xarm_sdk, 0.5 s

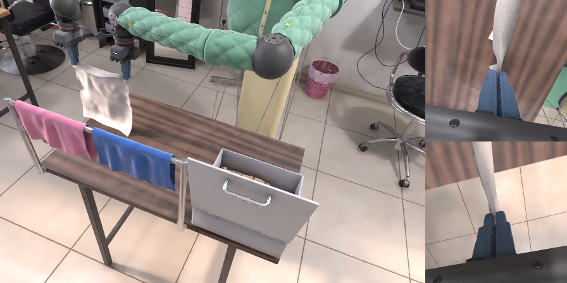R 770 -410 1018, 7 3 -100, 96 28 8, 3. L 708 -195 1024, 7 2 -100, -96 -28 -8, 2. Camera 1330 587 1653, -62 -38 -69, -60 80 10
right.set_servo_cartesian([770.1, -409.5, 1017.8, 175.6, -0.3, 106.3])
right.set_gripper_position(21)
left.set_servo_cartesian([708.2, -195.0, 1024.1, -175.6, -0.1, -73.6])
left.set_gripper_position(17)

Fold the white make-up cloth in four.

right.set_servo_cartesian([708.8, -426.6, 973.7, 173.8, -0.3, 106.3])
right.set_gripper_position(39)
left.set_servo_cartesian([646.6, -211.6, 980.6, -174.3, 0.2, -73.5])
left.set_gripper_position(33)
